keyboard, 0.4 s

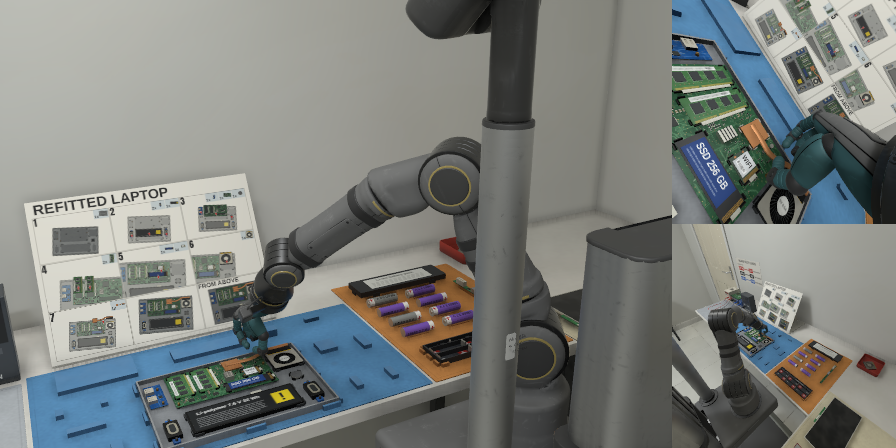R -160 611 1062, 5 100 -3, -65 6 76, 7, tips 15 25 90, 15 54 92, 5 36 62. Base. Camera 637, -1 34 94, 100 2 0

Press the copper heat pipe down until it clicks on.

> a9 s6 i1 e4 j1
